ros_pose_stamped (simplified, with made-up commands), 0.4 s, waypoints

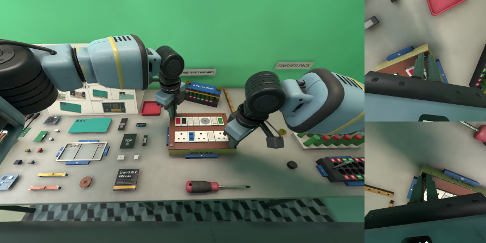R 429 -175 66, 0 -1 -100, -59 81 0, 8. L 568 40 66, 0 0 -100, 81 -59 0, 7. Base. Head 0 50. Camera 204 0 449, 64 0 -77, 0 -100 0
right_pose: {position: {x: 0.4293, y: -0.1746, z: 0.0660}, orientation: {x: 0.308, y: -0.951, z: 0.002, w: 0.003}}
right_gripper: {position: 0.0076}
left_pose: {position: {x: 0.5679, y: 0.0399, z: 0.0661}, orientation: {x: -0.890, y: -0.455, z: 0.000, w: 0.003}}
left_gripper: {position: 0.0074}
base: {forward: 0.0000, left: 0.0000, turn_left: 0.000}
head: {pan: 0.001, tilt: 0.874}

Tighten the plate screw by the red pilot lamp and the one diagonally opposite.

right_pose: {position: {x: 0.4292, y: -0.1746, z: 0.0661}, orientation: {x: -0.164, y: -0.987, z: 0.001, w: -0.001}}
right_gripper: {position: 0.0004}
left_pose: {position: {x: 0.5679, y: 0.0399, z: 0.0661}, orientation: {x: -1.000, y: -0.006, z: -0.001, w: 0.002}}
left_gripper: {position: 0.0000}
head: {pan: 0.003, tilt: 0.873}
